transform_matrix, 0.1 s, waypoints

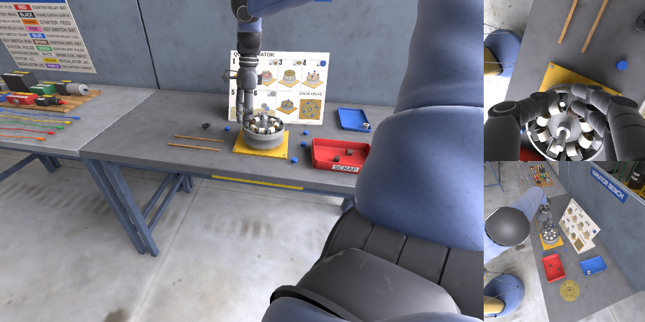R 625 -549 108, -9 16 -98, 81 -56 -17, 21, tips 0 -22 176, 15 20 178, -15 22 179. Base. Head -43 39. Camera 118 -65 483, 57 -53 -63, -68 -73 0
matrix: 0.572 0.815 -0.092 0.625 0.816 -0.555 0.159 -0.549 0.079 -0.166 -0.983 0.108; gripper: 0.021; thumb: 0.000 -0.022 0.176; index: 0.015 0.020 0.178; middle: -0.015 0.022 0.179
base: 0.000 0.000 0.000
head: -0.748 0.678

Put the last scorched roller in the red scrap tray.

matrix: 0.566 0.819 -0.095 0.619 0.821 -0.550 0.156 -0.554 0.075 -0.166 -0.983 0.112; gripper: 0.019; index: 0.015 0.021 0.179; middle: -0.015 0.019 0.178
base: 0.000 0.000 -0.001
head: -0.738 0.678
